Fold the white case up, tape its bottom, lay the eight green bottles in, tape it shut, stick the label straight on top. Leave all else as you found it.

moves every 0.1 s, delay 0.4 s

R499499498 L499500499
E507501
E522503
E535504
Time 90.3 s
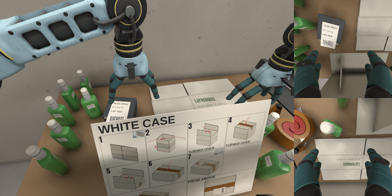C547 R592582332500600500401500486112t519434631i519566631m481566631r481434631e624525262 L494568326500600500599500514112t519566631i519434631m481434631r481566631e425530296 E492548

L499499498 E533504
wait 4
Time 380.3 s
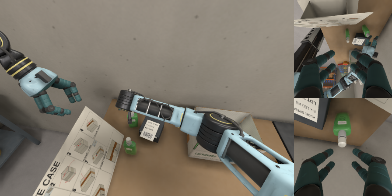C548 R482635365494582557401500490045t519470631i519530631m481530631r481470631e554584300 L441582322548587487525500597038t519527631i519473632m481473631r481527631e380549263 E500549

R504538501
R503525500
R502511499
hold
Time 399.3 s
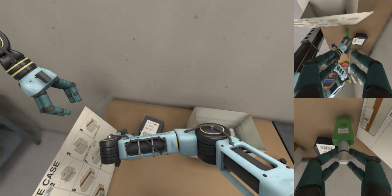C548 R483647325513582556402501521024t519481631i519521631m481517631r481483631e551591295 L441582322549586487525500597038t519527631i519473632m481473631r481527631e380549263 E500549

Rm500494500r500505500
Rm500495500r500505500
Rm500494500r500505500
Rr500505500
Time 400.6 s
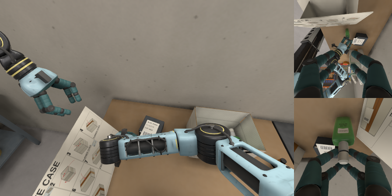C548 R483647325513582556402501521020t519483630i519519631m481505631r481494630e552591295 L441582322549586487525500597038t519527631i519473632m481473631r481527631e380549263 E500549

R501498499t500512495i500481492m500482490r500518490
R501496499t500519491i500470485m500473482r500527482
R501492499t500521490i500468483m500471479r500529480
R501487498m500471480r500529480
R501476498t499519491
R504465499499499501500
R518457504492497502500i500468483e523484515
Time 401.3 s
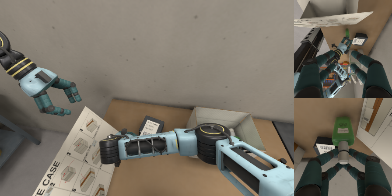C548 R483647325512582556402501521018t519485630i519519631m481505630r481495630e552590295 L441582322549586487525500597038t519527631i519473632m481473631r481527631e380549262 E500549

R534453509485495503500
R546451513480493503500
R551449514479492503500
R552450514479492502500
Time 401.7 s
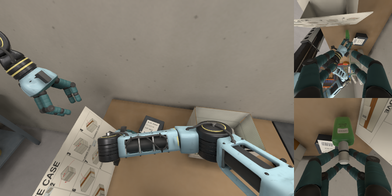C548 R483638325511582555402500520018t518485630i519519631m481504630r481495630e555588298 L441582322549586487525500597038t519527631i519473632m481473631r481527631e380550262 E500549

R551450513479493502500e545466508
R550451513478493501500e543453509
R549450513478493501500e541445507
R550450514477492500500e534447503
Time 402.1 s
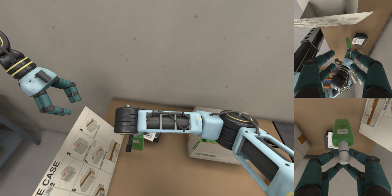C548 R497622329504593536401500512018t518485630i519519631m481504630r481495630e573581302 L441582322549586487525500597038t519527631i519473632m481473631r481527631e380549262 E500549

R548452513477492500500e526452500
R534465509483494500500e514467500
R518481504e506481500
hold
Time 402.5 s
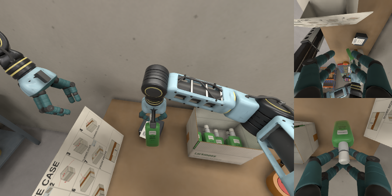C548 R514606333500599513400500503018t518485630i519519631m481504630r481495630e587564304 L441582322549586487525500597038t519527631i519473632m481473631r481527631e380549262 E500549

hold
hold
hold
Rt501519492i499467482
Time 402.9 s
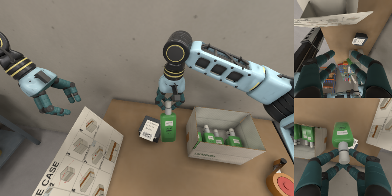C548 R524595336500600495400500496018t518485630i519519631m481504630r481495630e590556304 L440582322548586487525500597038t519527631i519473632m481473631r481527631e379549262 E500549

hold
R502500499i499467482 L503499498
Ri499468482
Ri499468482
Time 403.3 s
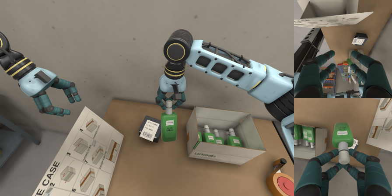C548 R524595336500600495400500496018t518485630i519519631m481504630r481495630e591556304 L440582322549586487525500597038t519527631i519473632m481473631r481527631e380549262 E500549

Ri499468482
Ri499468482 L501500499
Ri499468482
Ri499468482 B501497499
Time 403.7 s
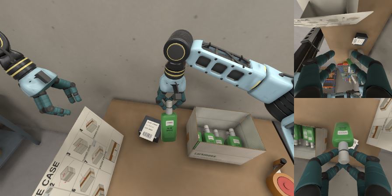C548 R524595336500600495400500496018t519484630i519518630m481504630r481495630e591556304 L441582322548586487525500597038t519527631i519473632m481473631r481527631e380549262 E500549

Ri499468482 B503488495
Ri499468482 B505476490
Ri499468482 B508463485
Ri499468482 B510451480
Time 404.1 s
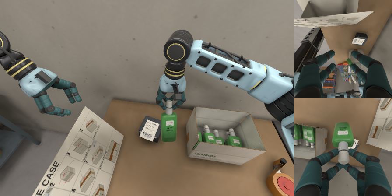C548 R525595336501600495400500496018t519484630i519518630m481504630r481495630e591556304 L441582322549586487525500597038t519527631i519473632m481473631r481527631e380549262 E500549

Ri499468482 B512442476
Ri499468482 B513437474
Ri499468482 B514435473
Ri499468482 B514435474
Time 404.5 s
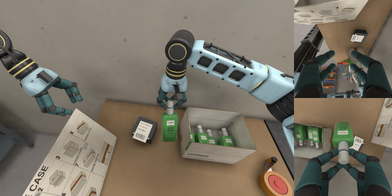C548 R526595336501600495400501497018t519484630i519518630m481504630r481495630e594556304 L443582323549586487525500597038t519527631i519473632m481473631r481527631e383550264 E500549

Ri499468482 B513439475
Ri499468482 B511445478
Ri499468482 B509455481
Ri499468482 B507466486
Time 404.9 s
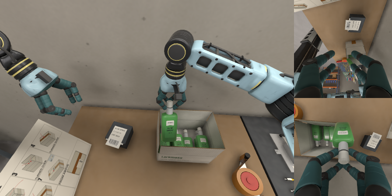C548 R524596336500600495400500496018t519484630i519518630m481504630r481495630e590556303 L441582322548587487525500597038t519527631i519473632m481473631r481527631e379549262 E500549

Ri499468482 B505479491
Ri499468482
Ri499468482
Ri499468482
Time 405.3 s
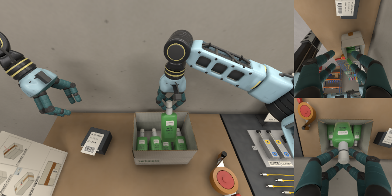C548 R524596336500600495400500496018t519484630i519518630m481504630r481495630e587556303 L440582322548587487525501597038t519527631i519473632m481473631r481527631e376549260 E500549

Ri499468482
Ri499468482
Ri499468482
Ri499468482
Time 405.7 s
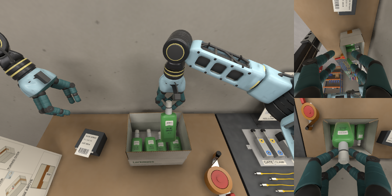C548 R524595336501600495400500496018t519484630i519518630m481504630r481495630e591556304 L441582322549586487525500597038t519527631i519473632m481473631r481527631e380549262 E500549

Ri499468482
Ri499468482
Ri499468482
Ri499468482
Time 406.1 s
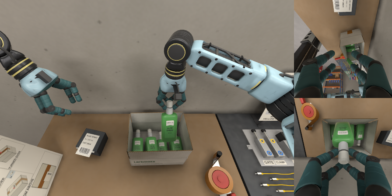C548 R524596336500600495400500496018t519484630i519518630m481504630r481495630e590556303 L441582322548587487525500597038t519527631i519473632m481473631r481527631e379549262 E500549

Ri499468482
Ri499468482
R503515500i499468482
R503537500t500519492i499468482
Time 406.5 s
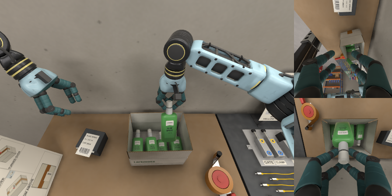C548 R525595336501600495400500496018t519484630i519518630m481504630r481495630e591556304 L441582322549586487525500597038t519527631i519473632m481473631r481527631e380549262 E500549

R503557499i499468482
R503565496i499468482
R503567493i499468482
R502567491i499468482
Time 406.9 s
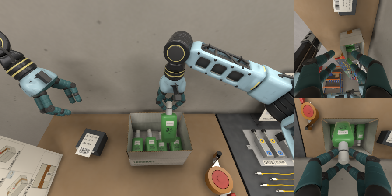C548 R525600336500600495400500496018t519484630i519518630m481504630r481495630e591558303 L441582322548586487525500597038t519527631i519473632m481473631r481527631e380549262 E500549

R502562489i499468482e501523492
R501554487i499468482
R501543488i499468482
R501533491i499468482
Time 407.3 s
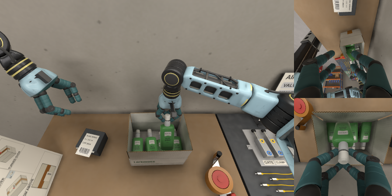C548 R525620335501600494400500497018t519484630i519518630m481504630r481495630e592565301 L441582322549586487525500597038t519527631i519473632m481473631r481527631e380549262 E500549

R501523500502499501500i499468482
R501517511505499501500i499468482
R500513518509500501500i499468482
R500513519512500500500i499468482
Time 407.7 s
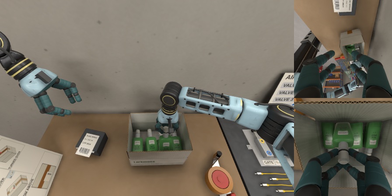C548 R525640332501600495400500497018t519484630i519518630m481504630r481495630e592574298 L441582322548586487525500597038t519527631i519473632m481473631r481527631e380549262 E500549

R500514517514500500500i499468482
R500515514514500501500i499468482
R501517512515500501500i499468482
R501518510515500501500i499468482
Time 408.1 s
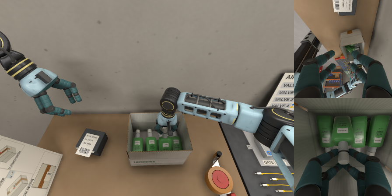C548 R525646337500600503400500496018t519484630i519518630m481504630r481495630e591576298 L441582322548586487525500597038t519527631i519473632m481473631r481527631e380550262 E500549

R501520509513500501500i499468482
R501521508511500501500i499469483
R501523507508500501500i499469483
R501525505i499470483
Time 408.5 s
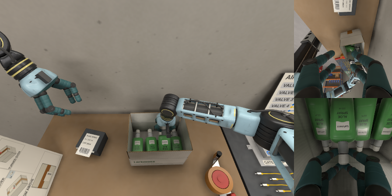C548 R525652342500598519400501496017t519484630i519517630m481504630r481495630e591579297 L441582322549586487525500597038t519527631i519473632m481473631r481527631e380550262 E500549

R501526503i499470483
R501527501i499470484
R501520500i499471484
R501511499500500500500i499471484
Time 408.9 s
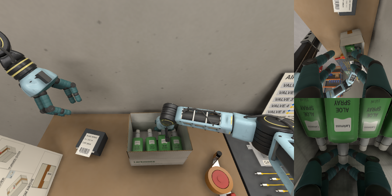C548 R525660345499596529400500496016t519485630i519516630m481504630r481495630e590582295 L441582322548586487525500597038t519527631i519473632m481473631r481527631e380550262 E500549

Ri499471484
Ri499472484
Ri499472484
Ri499472484
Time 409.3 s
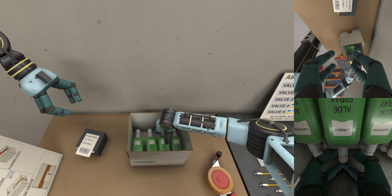C548 R525667346499596529400500496014t519485630i519515629m481504630r481495630e587585295 L441582322548586487525500597038t519527631i519473632m481473631r481527631e380550262 E500549

Ri499472484
Ri499471484
R500499499i499471484
Ri499471484
Ri499470483
Ri499470483
Ri499470483
Ri499470484
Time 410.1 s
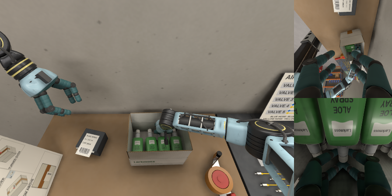C548 R525667346499596529400500496017t519484630i519517630m481504630r481495630e587585295 L441582322549586487525500597038t519527631i519473632m481473631r481527631e380550262 E500549

R501500499t500514495i499479491m500480489r500520489 L504502498501502501500t500508500i500492499m500492500r500508500
Rt500503499i500495498m500495498r500505498 L514510497506509503500t500520500i500480499m500480500r500520500
R501497499t500498500i500501500m500502500r500498500e500496503 L525519496510515505500t500530500i500470500m500469500r500531500
R501488496t500496500i500503500m500503500r500497500 L532525495512520506500t500530500i500468500m500468500r500532500
R501476493t500494500i500506500m500508500r500492500 L535526495512521506500r500522499
R501461489t500488500i500512500m500519500r500482500 L535527494512522507500t500509499
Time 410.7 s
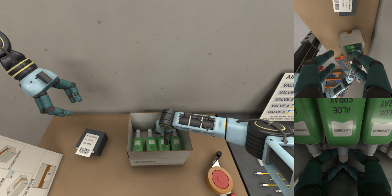C548 R525667346499596529400500496019t519483631i519518630m481505630r481494630e587585295 L441583322548587487527500596047t519532631i519469631m481470631r481531631e380550262 E500549

R501447489t500494500i500508500 L536527494512522507500
R501435491i500502501m500513500r500488500 L535527494511522507500
R501431494500500500500 L535527494510522507500
R501438497 L535528495510522507500
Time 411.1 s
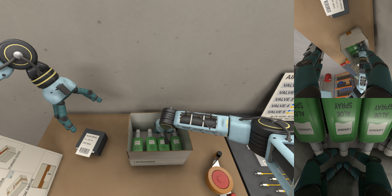C548 R525661344499596529400500496033t519475631i519525630m481514631r481485631e590582295 L453592321537592489551489585112t519565631i519435631m481435631r481565631e383552269 E500549

R501447498e506477506 L535528495509522507500
R500451499r500499500 L535528495508522507500
R509455499498500499500 L535527494508522507500
R533466499493500499500 L535527494507522507500
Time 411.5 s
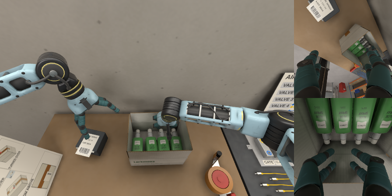C548 R525638342498595530400500496038t519473631i519527631m481526631r481474631e596574297 L464602320526596492573485567112t519566631i519434631m481434631r481566631e388555279 E500549

R560479500489500499500 L535527494507522508500e534508530
R578488501486500500500 L535528494506523508500
R583495501485500500500 L535528494506524509500
R579509500483500499500 L534527495505524509500
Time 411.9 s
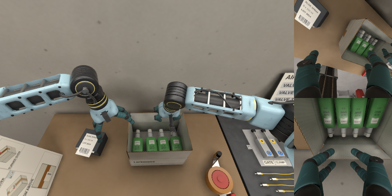C548 R528624342499596528400500496038t519473631i519527631m481527631r481473631e599567297 L476612318516599495589487543112t519566631i519434631m481434631r481566631e398559289 E500549

R566520500483501499500 L530524495504521508500
R541518500488501499500 L518515497502514505500
L507507498
hold
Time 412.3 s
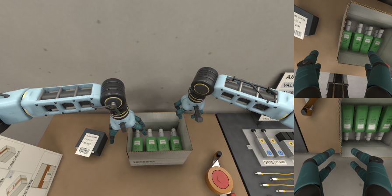C548 R554621342499599511400500495038t519473631i519527631m481527631r481473631e612563286 L487622317504600498599496516112t519566631i519434631m481434631r481566631e410562299 E500549

hold
hold
hold
hold
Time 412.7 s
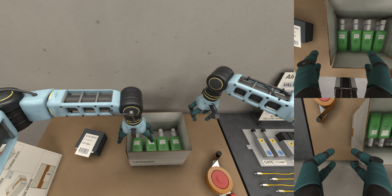C548 R564626342499600500400499496038t519473631i519527631m481527631r481473631e614564284 L492626316499600499600501504112t519566631i519434631m481434631r481566631e417563302 E500549

R500500499
L498500500
hold
hold
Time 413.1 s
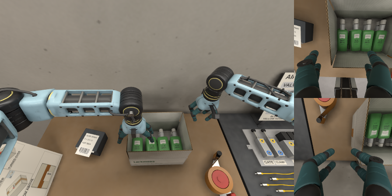C548 R565626342500600500400500496038t519473631i519527631m481527631r481473631e614564284 L492626316500600500600500504112t519566631i519434631m481434631r481566631e417563302 E500549

hold
hold
R499520498e497504502 L499518498
R497538497e494510503 L499535497
